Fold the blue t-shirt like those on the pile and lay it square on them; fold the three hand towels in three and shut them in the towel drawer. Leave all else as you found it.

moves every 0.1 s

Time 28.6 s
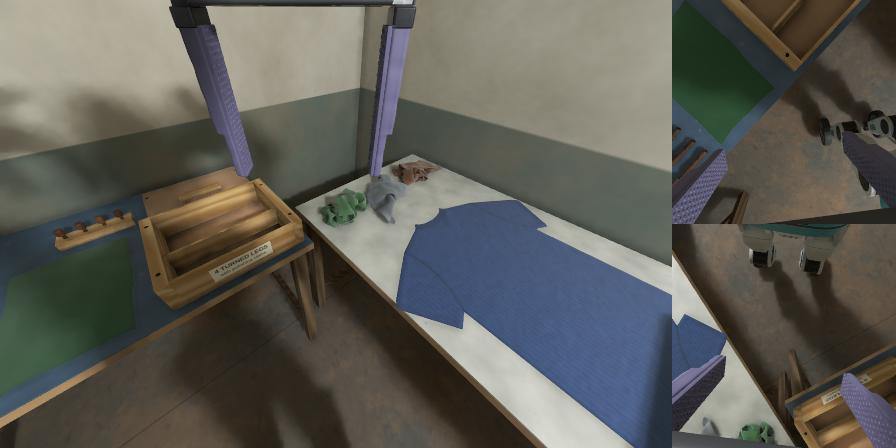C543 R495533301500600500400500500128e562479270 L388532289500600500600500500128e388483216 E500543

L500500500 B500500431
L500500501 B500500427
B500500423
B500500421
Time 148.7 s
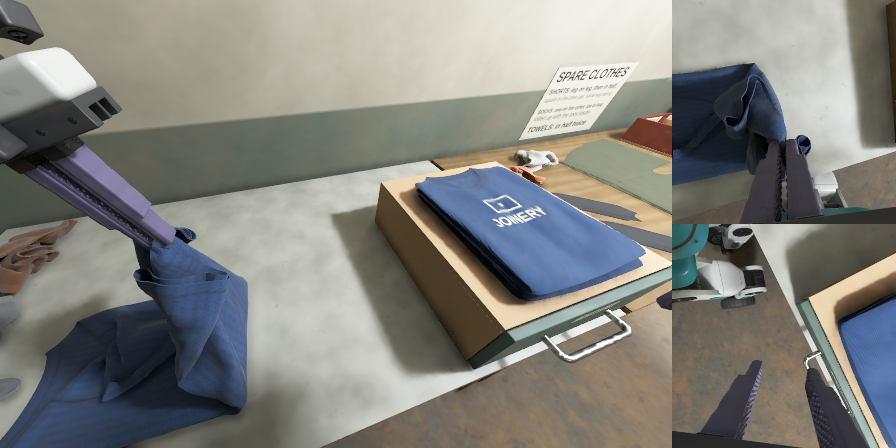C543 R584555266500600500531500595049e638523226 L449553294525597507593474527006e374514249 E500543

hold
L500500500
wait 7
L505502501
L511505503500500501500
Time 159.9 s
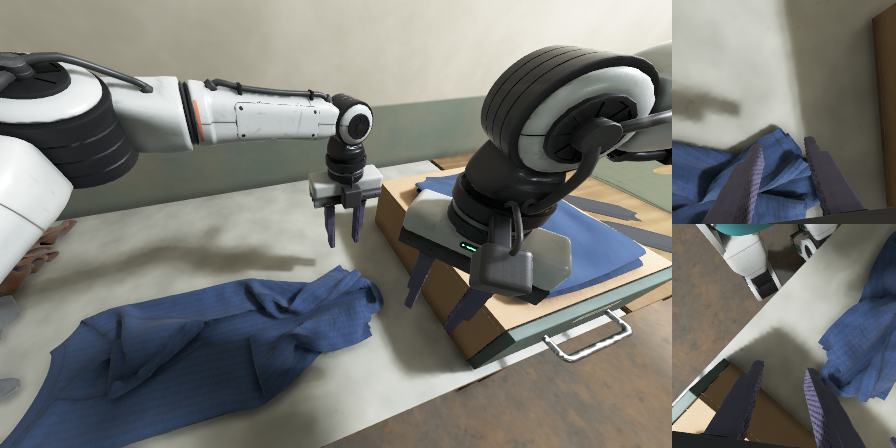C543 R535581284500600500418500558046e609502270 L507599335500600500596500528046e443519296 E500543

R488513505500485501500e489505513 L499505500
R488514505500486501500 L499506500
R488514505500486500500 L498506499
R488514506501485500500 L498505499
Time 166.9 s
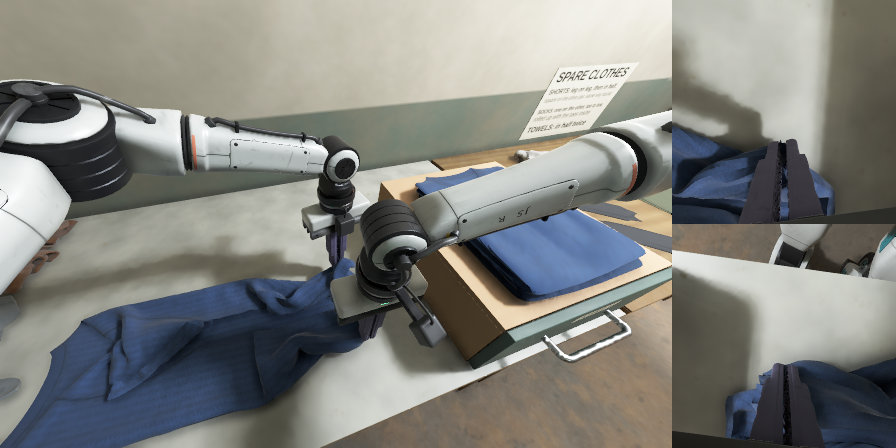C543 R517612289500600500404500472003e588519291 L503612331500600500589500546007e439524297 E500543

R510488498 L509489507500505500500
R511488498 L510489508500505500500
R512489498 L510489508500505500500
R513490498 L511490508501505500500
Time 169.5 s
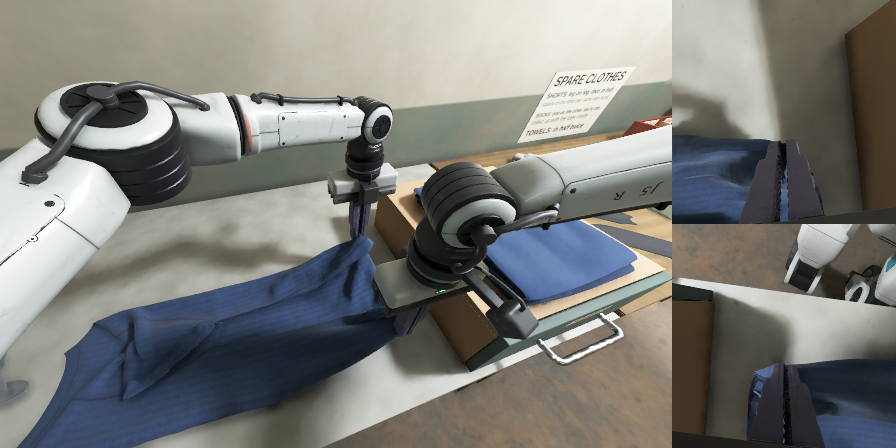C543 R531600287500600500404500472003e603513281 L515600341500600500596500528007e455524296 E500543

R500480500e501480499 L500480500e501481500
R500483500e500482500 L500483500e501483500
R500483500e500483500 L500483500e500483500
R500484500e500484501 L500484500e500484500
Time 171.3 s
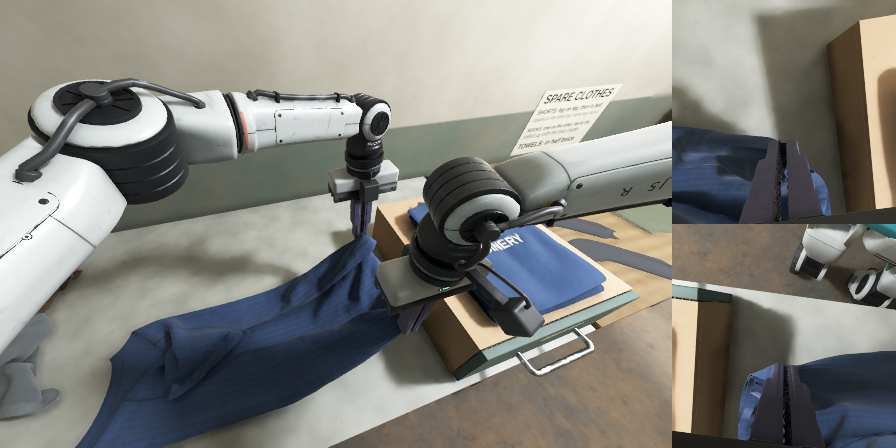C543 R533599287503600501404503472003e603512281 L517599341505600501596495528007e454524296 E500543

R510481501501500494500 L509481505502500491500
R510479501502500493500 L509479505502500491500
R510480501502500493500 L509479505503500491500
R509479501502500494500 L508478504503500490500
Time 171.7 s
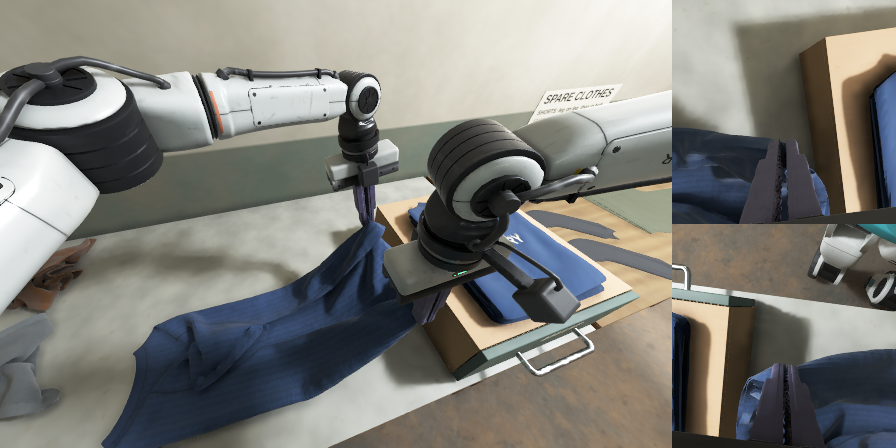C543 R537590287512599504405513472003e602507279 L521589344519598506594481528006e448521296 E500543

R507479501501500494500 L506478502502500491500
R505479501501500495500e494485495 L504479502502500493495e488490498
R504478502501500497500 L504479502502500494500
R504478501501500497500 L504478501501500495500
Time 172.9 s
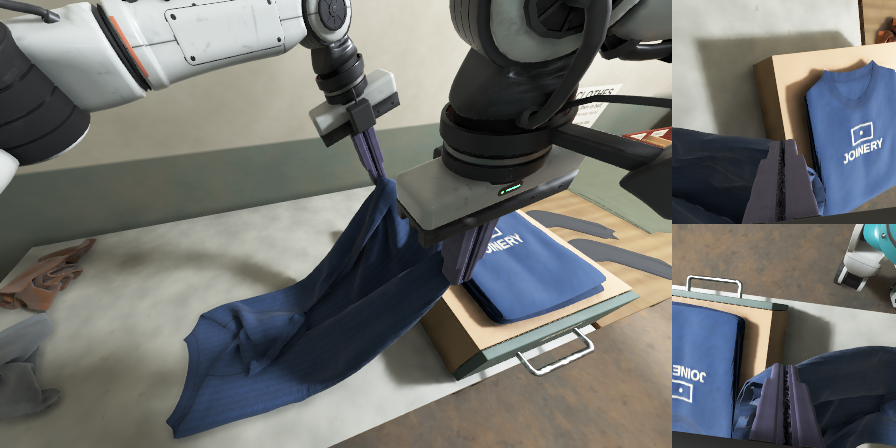C543 R541563288525597507407526473003e599494272 L524563345540591511587458526004e437512293 E500543

R500498500
hold
L500500500
hold
hold
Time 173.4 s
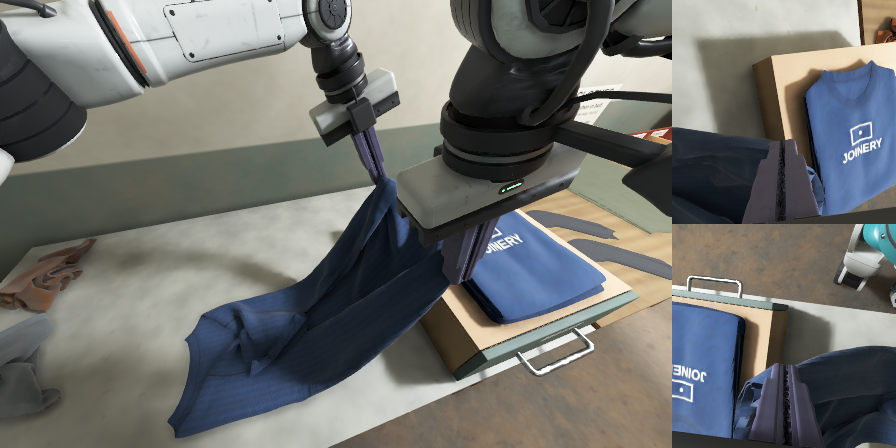C543 R541563288525597507407526473003e599494272 L524563345540591511587458526004e437512293 E500543

hold
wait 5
R495500499500500501500 L494500498
R488501497500500502500 L488501497501500499500
R481502495499500502500 L481501495
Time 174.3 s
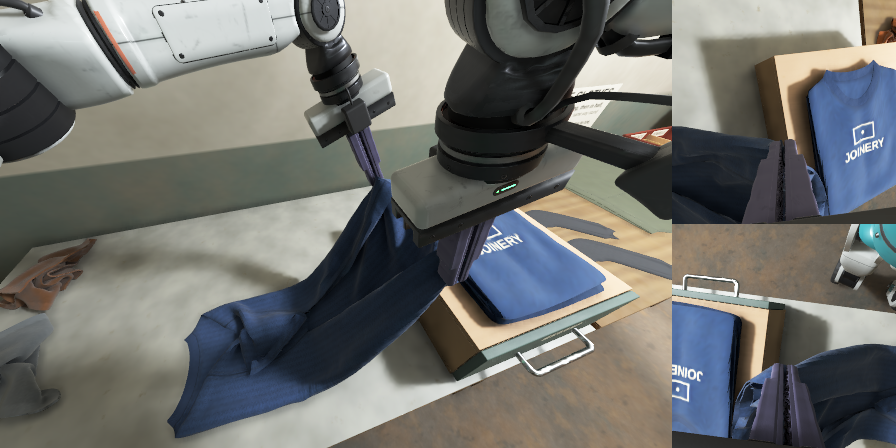C543 R538563288523597507407524473003e597493272 L522563344541591512587458526004e433512293 E500543

R476502494499500503500 L476502494500500498500
R474503494499500504500e485496505 L474504493
R475505493499500505500e485496504 L475505493
R475505493499500504500 L475505493500500499500
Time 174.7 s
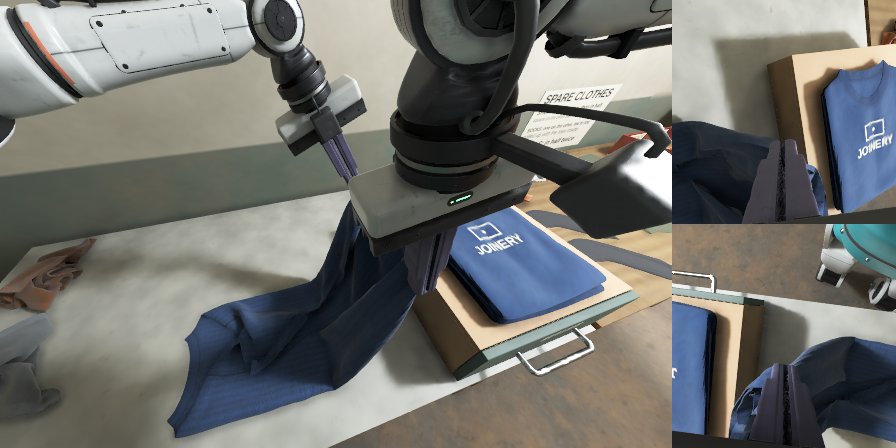C543 R528565285518598506406519472003e590492275 L511565341542590513586456526004e421513291 E500543

R475505493499500504500 L475505493
R475506494498500505500 L475507494e476503491
R476507494498500505500 L476507494500501499500e478502491
R477508494499500504500 L477507493
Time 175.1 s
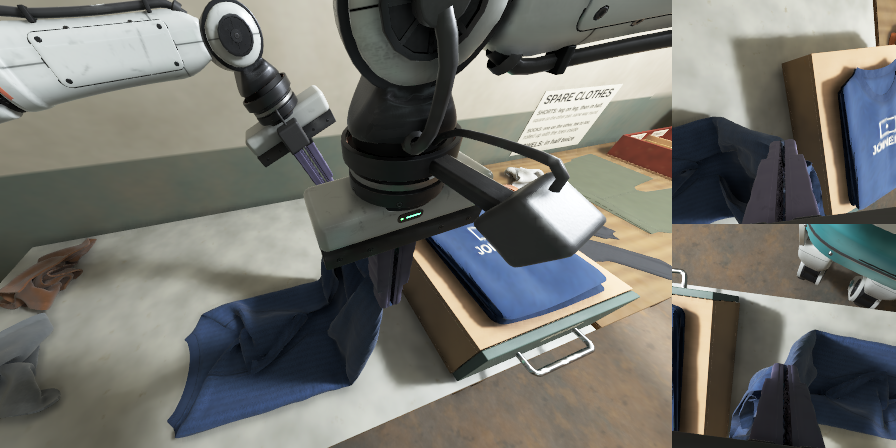C543 R517567282512599503405512472003e583492278 L500567339544589513585454525004e409514287 E500543

R476508494499500504500 L476508493
R476509494499500505500 L476510494
R477511494499500505500e487502505 L477511494
R477512493499500505500e486502505 L477513494
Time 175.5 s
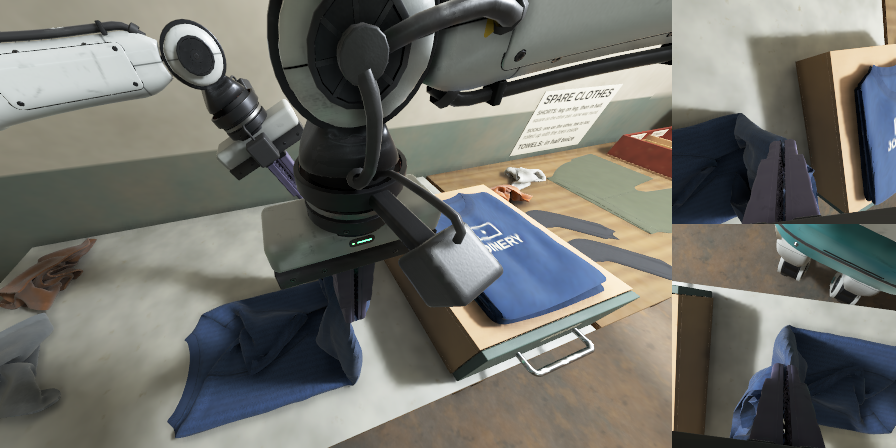C543 R506572279506600502404506472003e577493281 L489572336544589513585454525004e399518282 E500543

R477512494499500504500e486504506 L477513494500500499500
R482510496499500504500e489504505 L482510495
R487507497499500503500 L488507497
R494504498 L494504498
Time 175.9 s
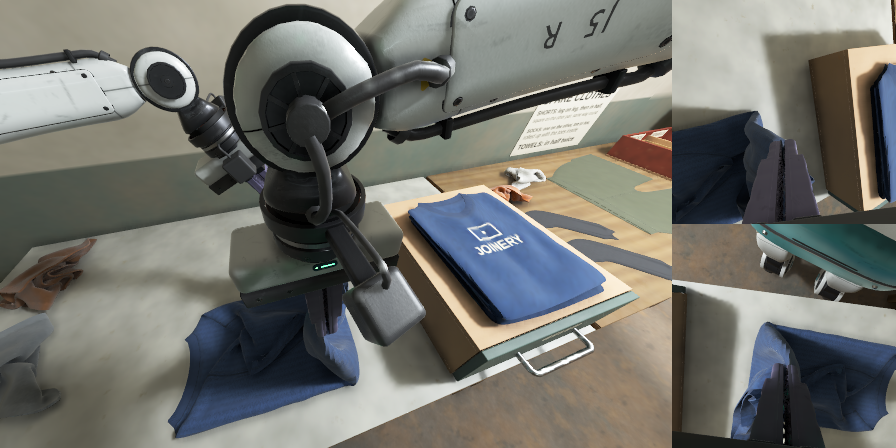C543 R499576277501600500404501472003e572495283 L482576334545588513585453525004e393521278 E500543

hold
hold
hold
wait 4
L501500500
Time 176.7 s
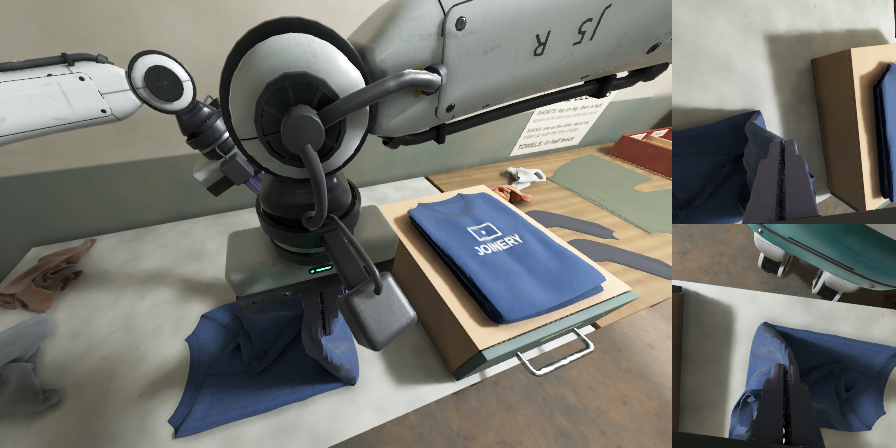C543 R497577277500600500404500472003e571495284 L481577334545588513585453525004e392521278 E500543

R501500500 L502500501 B500500502
L502500501 B500500504
R501500500 L502500500 B500500506
R502500500500501500500 L503500500500501500500 B500500508
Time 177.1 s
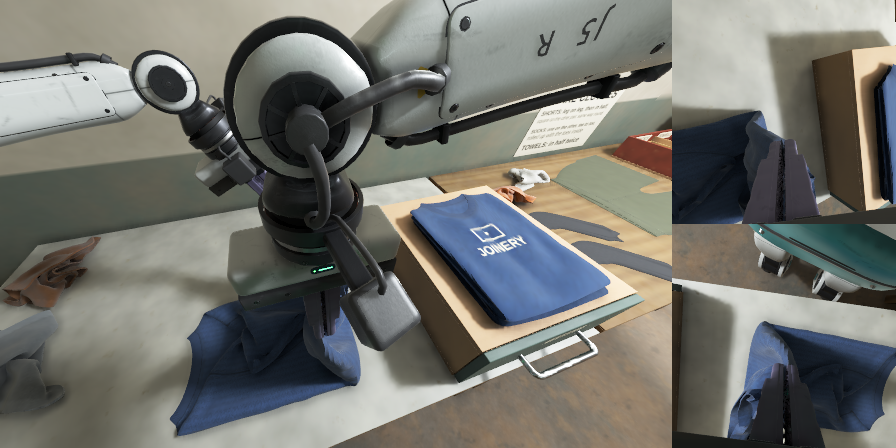C543 R498577277500600500404500472003e572495283 L482577334545588513585453525004e393521279 E500543

R503500500 L505500501 B500500509
R504500500500502500500 L507499501500502500500 B500500511
R505500500500502500500 L509499501500502499500 B500500512
R505500500500502500500 L510500501500502499500 B500500514
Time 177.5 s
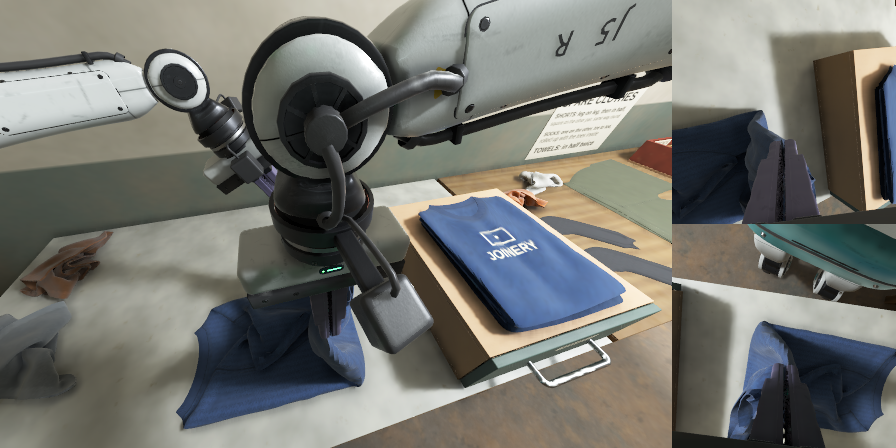C543 R500577277500600500403500475003e573495283 L485577334546588511585453522004e395521281 E500543

R506500500500503500500 L511500502500502500500 B500500515
R506500500500503500500 L512500502500503500500 B500500517
R507500500500503500500 L513500501500503500500 B500500518
R508500500500503500500 L514500502500503500500 B500500519
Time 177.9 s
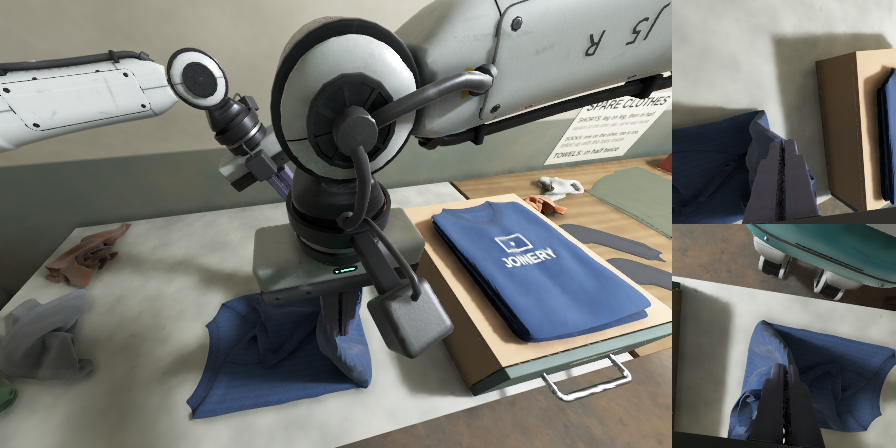C543 R503577277500600500402500480003e577495282 L491577335546588509586453519004e400521284 E500543

R509499500500503500500 L516500502501504500500 B500500520
R509500500500504500500 L518500501501504499500 B500500521
R510500499499504500500 L518499501500504499500e514497507 B500500522
R510500499499504500500 L518499501500504500500 B500500523
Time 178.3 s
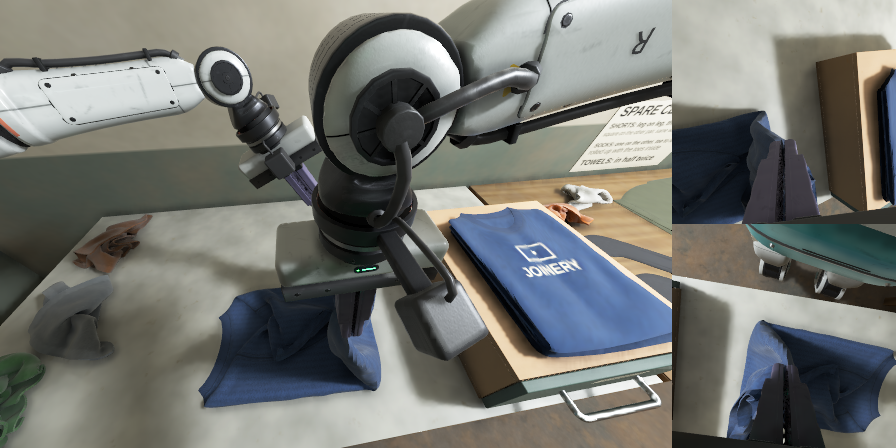C543 R507576277500600500401500485003e581495281 L499576335547588506587453513004e406521288 E500543

R511500499500505500500 L520499500500504500500 B500500523
R511500499500505500500e511496494 L520501500500505500500 B500500523
R511500499500504500500 L521500500500505500500 B500500523
R511500498500504500500 L521499499500504499500 B500500524
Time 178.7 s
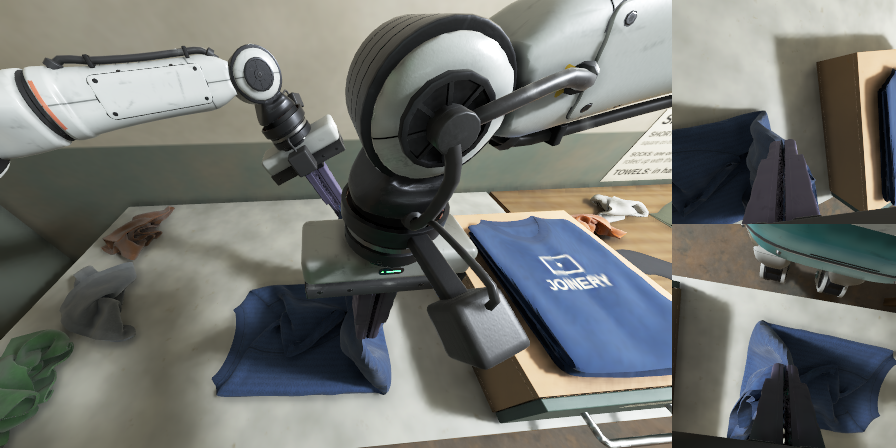C543 R512577276500600500400500492003e586494278 L508576335547588503588453507004e414521291 E500543

R511500498500505500500 L521500498500504499500 B500500524
R511500498500505500500 L521500499500505500500 B500500523
R511500498500505500500 L521500498500505500500 B500500523
R511500498500505500500 L521500498501505500500 B500500523
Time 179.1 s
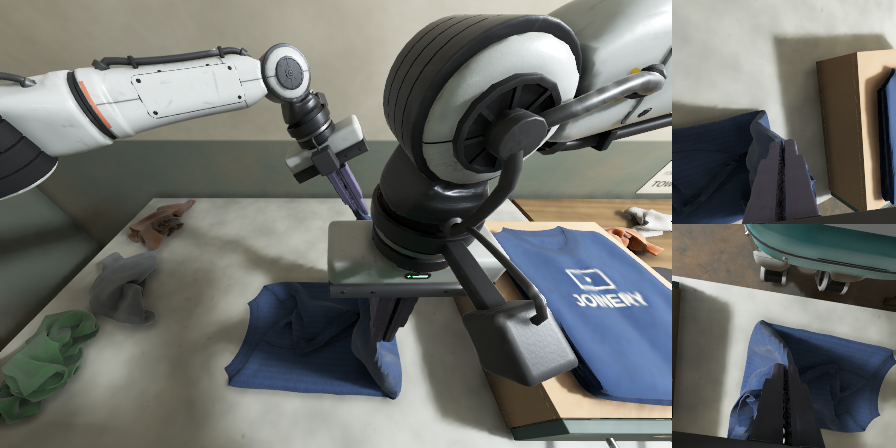C543 R517577275500600500400500500003e591494276 L517577334547588499588453500004e422522294 E500543

R511500497500504500500 L520500497501504500500 B500500522
R511499497500504500500 L520500497500504499500e519498504 B500500521
R511499497500505500500 L520500497500505499500 B500500520
R510500497500505500500 L519500497500504500500 B500500519
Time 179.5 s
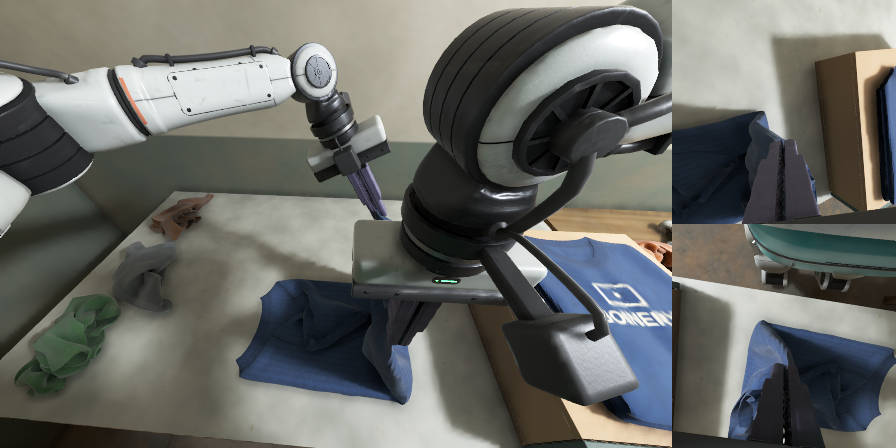C543 R522576274500600500400500508003e596495274 L526576333547588496588453494004e430521296 E500543

R509500497500504500500 L518500496500504500500 B500500518
R508500497500503500500 L517500496500504500500 B500500517
R508500497500503500500 L516500497500503500500 B500500516
R508500497500504500500e507498493 L515500497500503500500 B500500514
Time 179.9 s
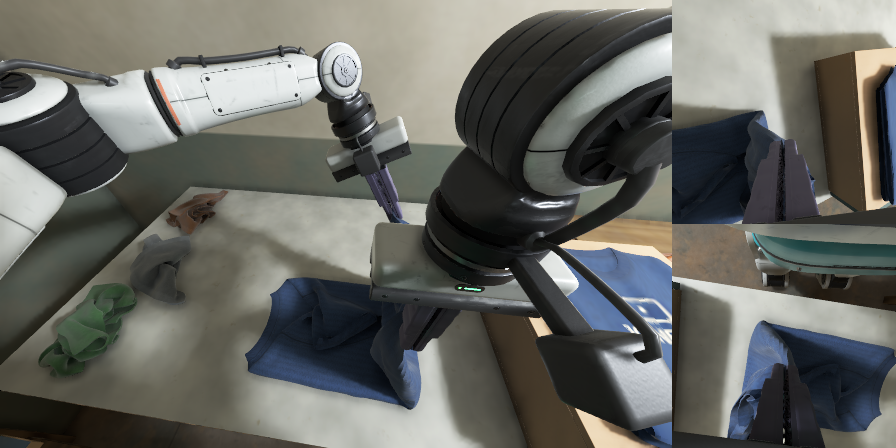C543 R526576273500600500401500513003e600495272 L533576332546588494588453489004e438522297 E500543

R507500497500504500500e506497494 L513500496500503499500 B500500513
R507500498500503500500e506500496 L512500496500503499500 B500500511
R506500498500502500500e506501496 L511500497501503500500 B500500509
R505500498500502500500 L510500497500502500500 B500500508
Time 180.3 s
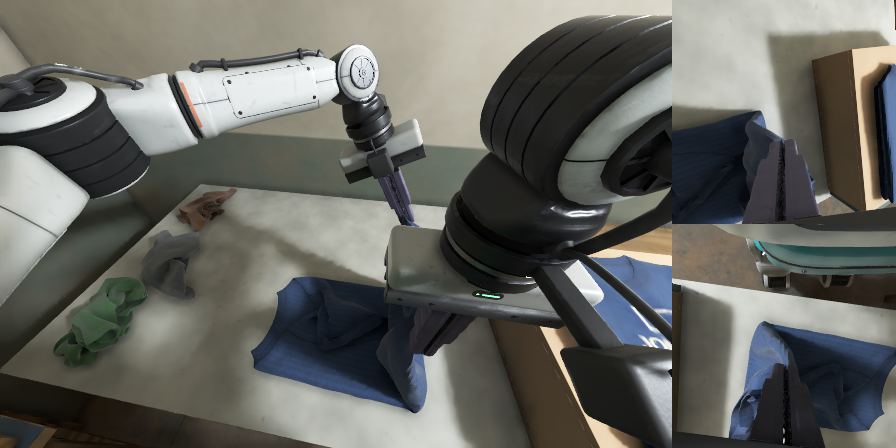C543 R529577272500600500401500517003e603495270 L539577330546588492587453485004e443523297 E500543

R504500498500502500500 L508499498500502500500 B500500506
R503500499 L506499498 B500500504
R503500499500501500500 L506500498500501500500
R502500499500501500500 L505500499500501500500
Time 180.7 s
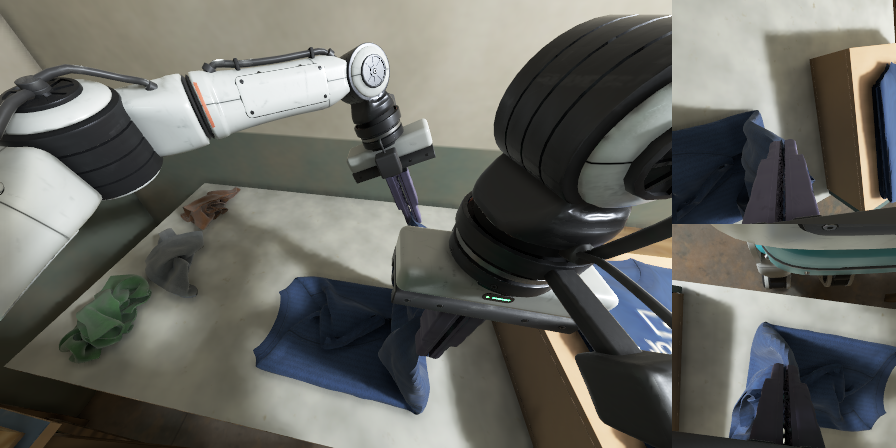C543 R530577271500600500402500519003e604495269 L542577329546588490587453483004e446523297 E500543

R502500499500501500500 L503500499500501500500
hold
L500500500
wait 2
R500500500
hold
R498500500 L498500500
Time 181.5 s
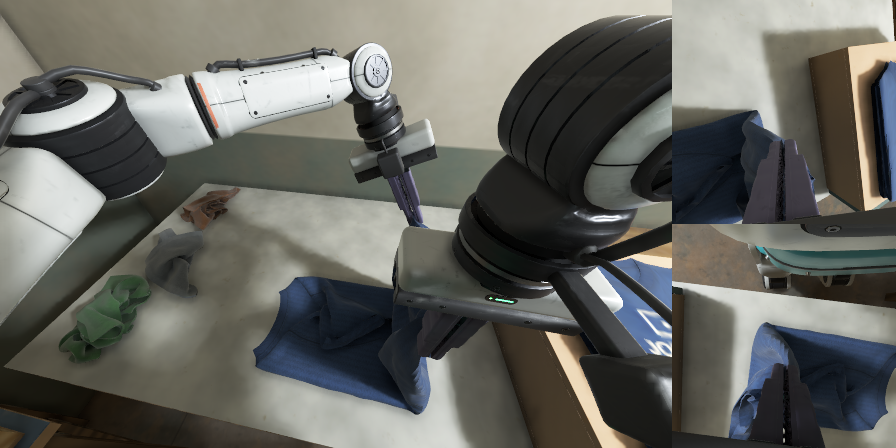C543 R530577271500600500402500520003e604495269 L542577329546588490587453482004e447523297 E500543

R494501500 L494501500
R489502500 L489502501
R484503500500499500500 L483503502
R481504501 L480504502500499500500
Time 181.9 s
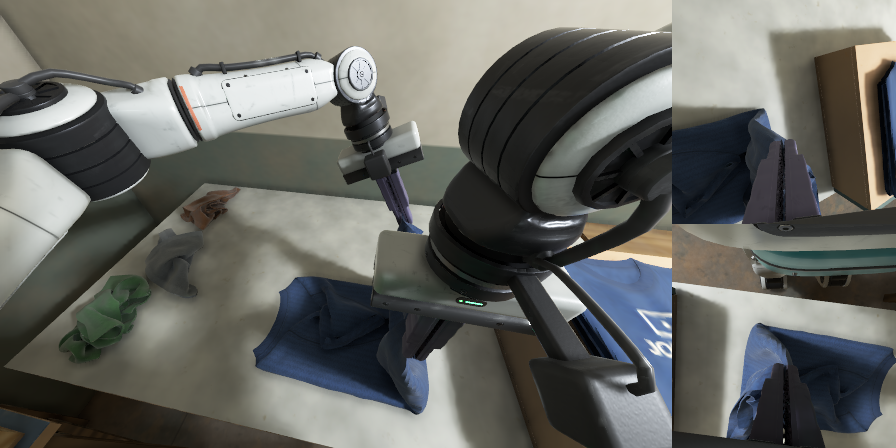C543 R526578271500600500402500519003e599494272 L537578329546588491587453482004e442524297 E500543

R481504501 L480505502
R482505501 L481506502
R482507503e480497508 L481507502
R483508503e480497507 L482508503
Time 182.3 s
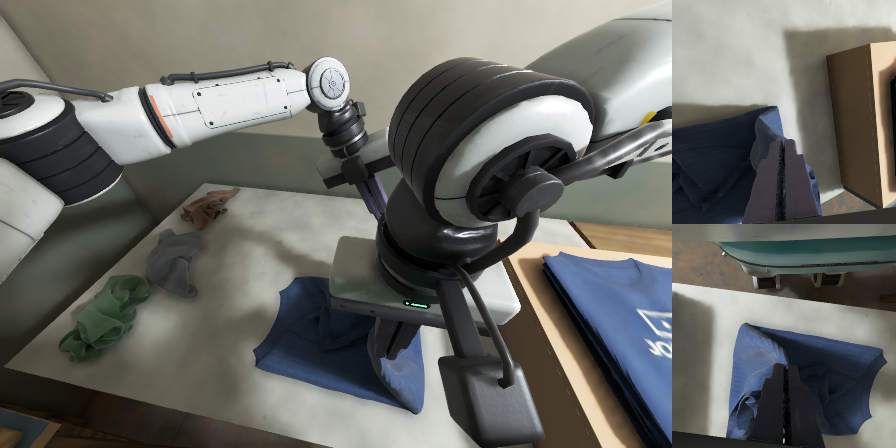C543 R517581272500600500402500519003e590493276 L528581330546588491587453483004e434525297 E500543

R483508503 L483509503
R484510503 L483510503
R484512503 L483511503e486503498
R484513503 L484512503
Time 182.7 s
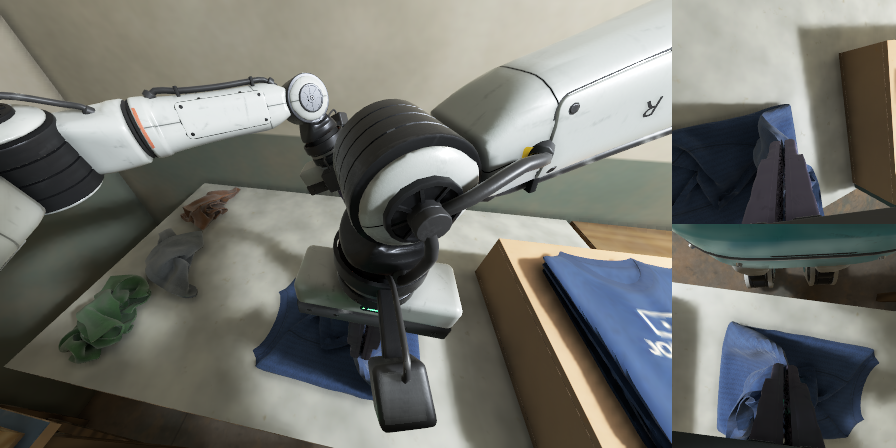C543 R509586273500600500402500519003e581493280 L520585332546588491587453483004e427528296 E500543

R484513503 L484513503
R484514503 L484515503
R485515504 L485516503
R486517503 L486517503
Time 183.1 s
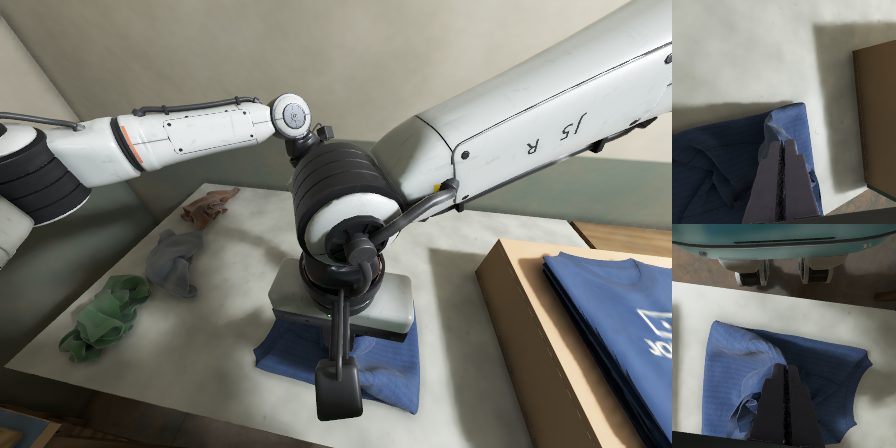C543 R502592275500600500402500519003e572496284 L513592333546588491587453483004e422531295 E500543

R486518503e481505506 L487517503
R487517502 L488517502500499500500
R490513502 L491514501
R494509501 L494509501
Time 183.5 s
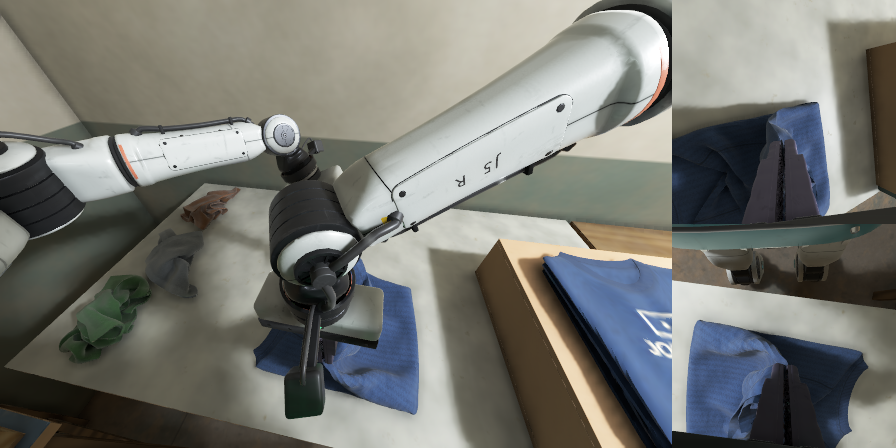C543 R497599276500600500402500519003e565499287 L509599334546588491587453484004e418535295 E500543

L497504501
hold
R499499500
R499500500500499500500
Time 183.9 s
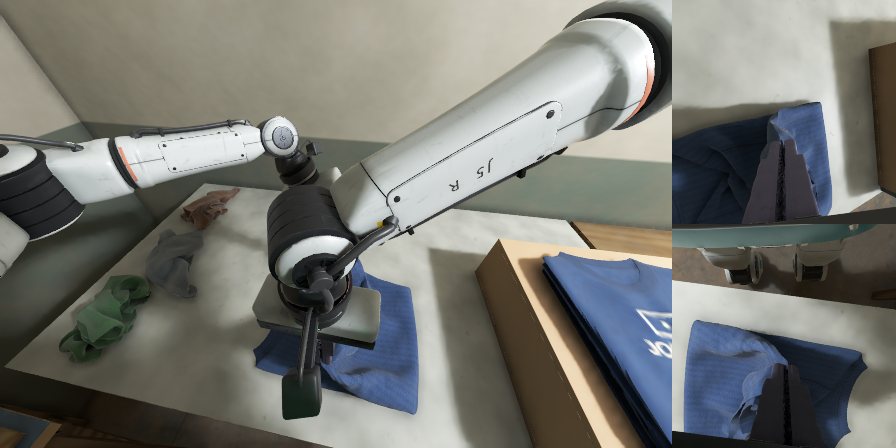C543 R497600276500600500402500519003e564499287 L508600334546588491587453484004e417536295 E500543

R500500500
hold
hold
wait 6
R496503501 L496503500
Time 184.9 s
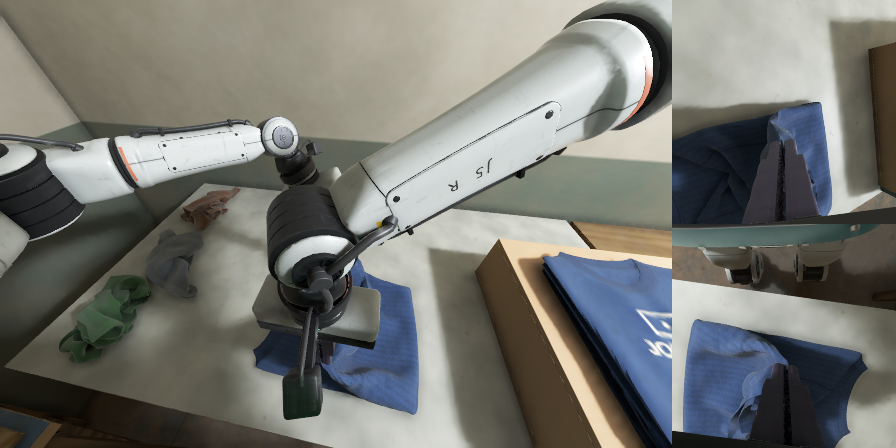C543 R497600276500600500402500518003e564499287 L508600334546588491587453484004e417536295 E500543

R492506502500500501500 L492506501
R488509503500500502500 L488510503500500499500
R485512504501500502500 L485513503
R484514504501500502500 L484514503e491505497
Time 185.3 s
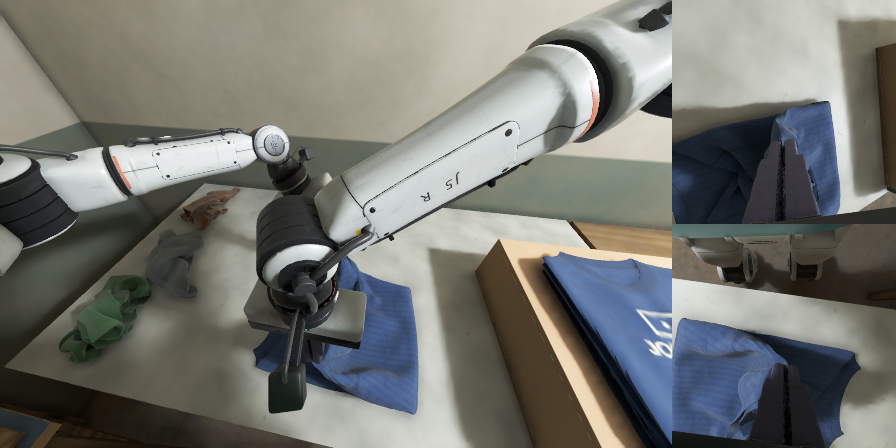C543 R493603277498600500402498518003e559502289 L504603335546588491587453484004e414538293 E500543

R485514504501500503500 L484513503e491504497
R485514503500500503500 L485513503e492504497
R485514503500500503500e494506503 L485515502e493506497
R485514504 L485515503
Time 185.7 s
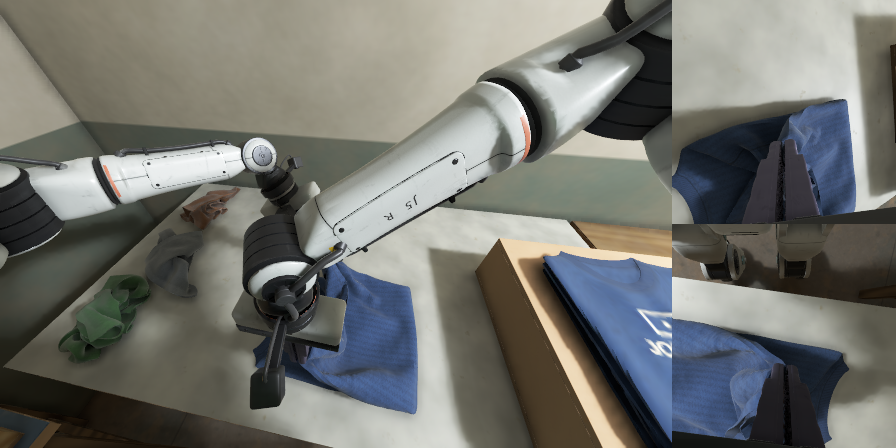C543 R485610278494600501402494518003e554506290 L496610336546588491587453484004e410540292 E500543

R486514504501500502500 L486515503
R486515503501500503500 L486514503
R487515503 L487515502
R487516503501500502500 L487515503
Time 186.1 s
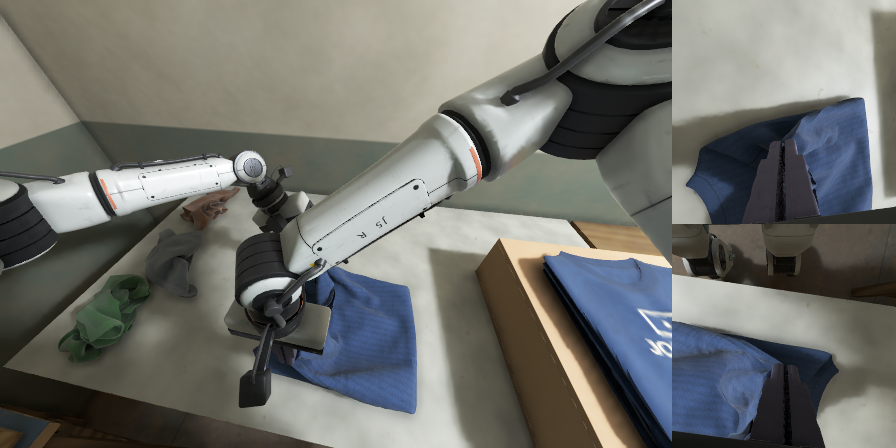C543 R479616280492600501402492518003e548510291 L490616338546588491587453484004e407544290 E500543

R486516503501500503500 L486515503
R487516503501500503500 L487516502
R488516503500500503500 L488516502
R487517503501500503500 L488516502
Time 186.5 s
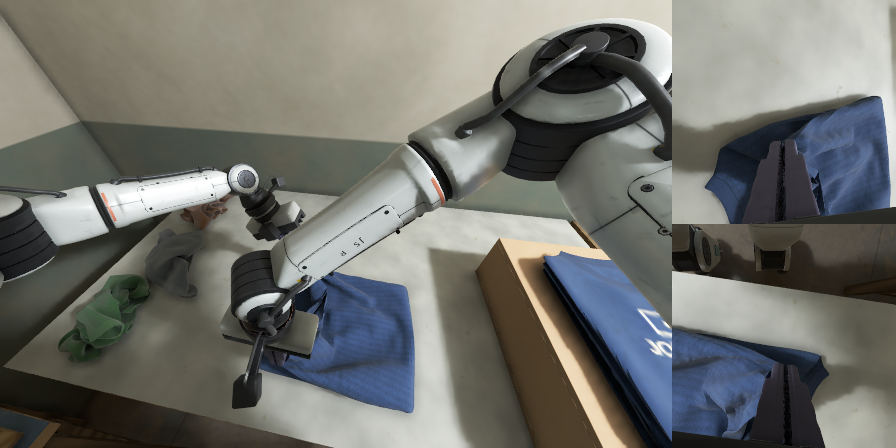C543 R473624282488599502402488518003e544516292 L484623339546588491587453484004e405548289 E500543

R488517503501500503500 L488516503
R488517503501500503500e494516503 L488517502
R489517502500500503500e497523505 L489516502
R491514502e501521505 L491514502
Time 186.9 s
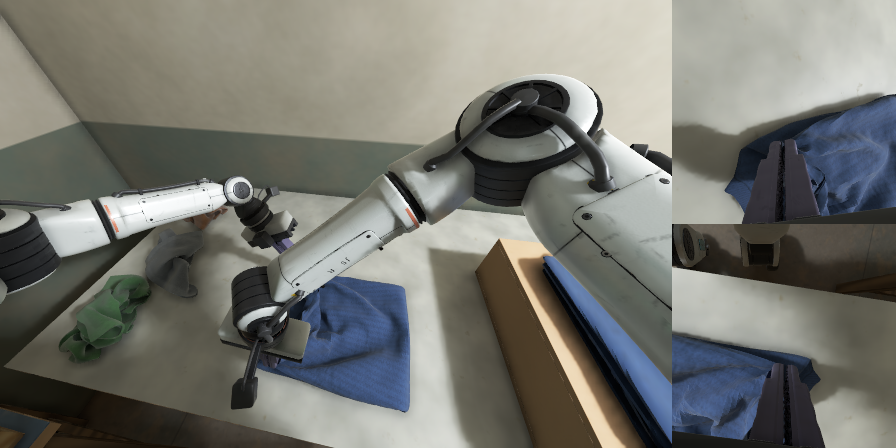C543 R468632283484599503403484518003e541524294 L479631340546588491587453484004e404552288 E500543

R494510502501500502500e501516503 L494510501
R497505501 L497505500
hold
hold
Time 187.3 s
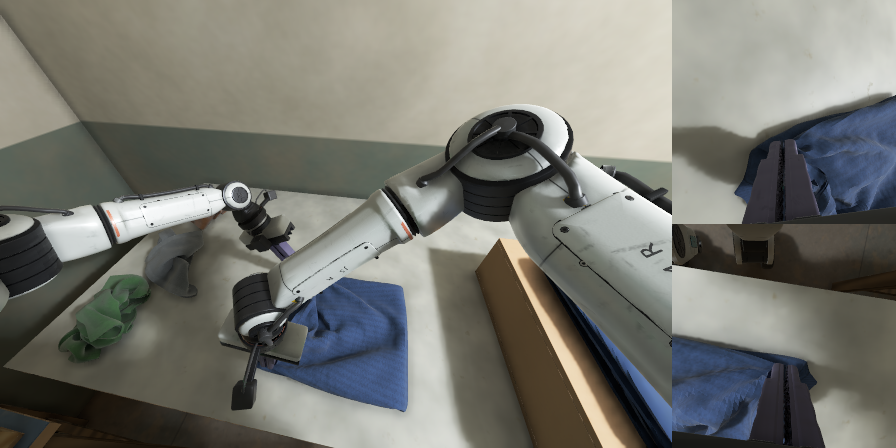C543 R467634283483598503403482518003e541528294 L477633340546588491587453484004e404553287 E500543

hold
hold
R500502499e501504501 L500502500501500504500
R499504499500500501500e505510503 L499504501502500508500
R499505500500500502500e506511503 L499504501502500510500
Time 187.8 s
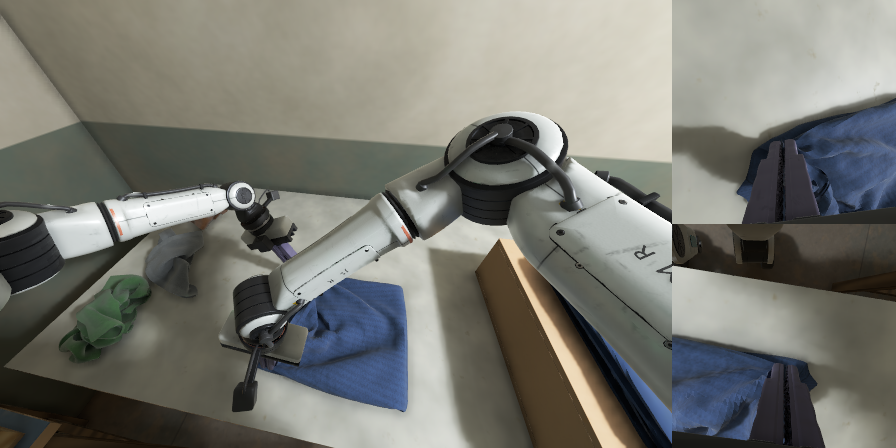C543 R466635283482598503403482518003e542531295 L477635340541591493589458483004e405551288 E500543

R499505500500500502500e504509502 L499505500502500510500
R499504499501500502500e502507501 L499505499501500510500
R499504499 L499504500501500509500
R500502500500500501500 L499502500501500506500
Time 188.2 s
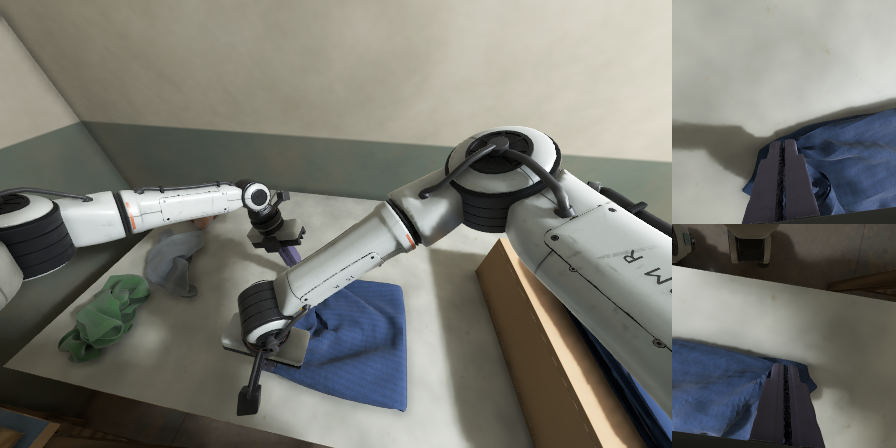C543 R466637283480598504404480518003e543533295 L477636340527596495594472482004e410548291 E500543

hold
L500500500
hold
hold
R499500500500500500527 L500500500500500500526
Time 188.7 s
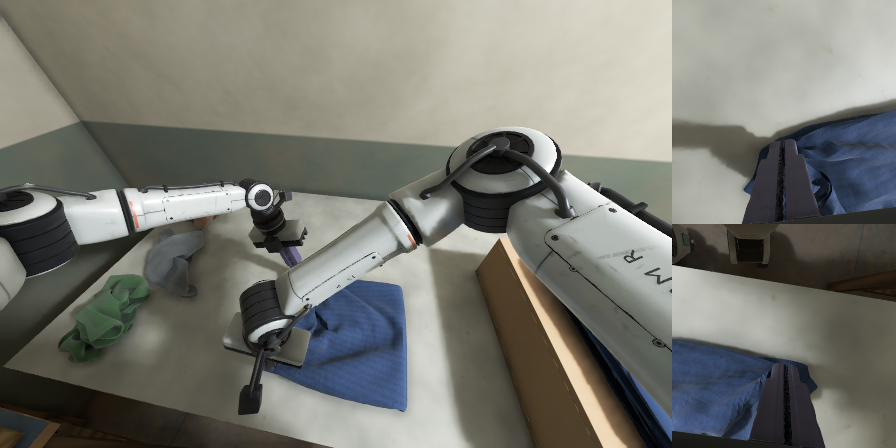C543 R466637283480598504404479518003e543533296 L477636340526597495595474482004e410548291 E500543

hold
hold
hold
hold
